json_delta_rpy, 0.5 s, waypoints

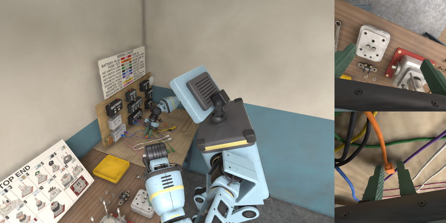R 565 -234 19, 20 42 -88, -89 45 1, 23. L 340 336 229, 0 0 -100, -1 100 0, 110. Base. Camera 225 748 870, 16 -84 -52, -98 -21 4

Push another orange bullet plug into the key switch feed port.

{"right": {"position": {"x": -0.2, "y": 0.9, "z": -0.9}, "rotation": {"roll": 0.0, "pitch": -0.2, "yaw": 0.1}, "grip": 0.00}, "left": {"position": {"x": 0.2, "y": -0.1, "z": -0.6}, "rotation": {"roll": -0.2, "pitch": 0.1, "yaw": -0.4}}, "base": {"forward": 0.5, "left": -0.1, "turn_left": 0.0}}
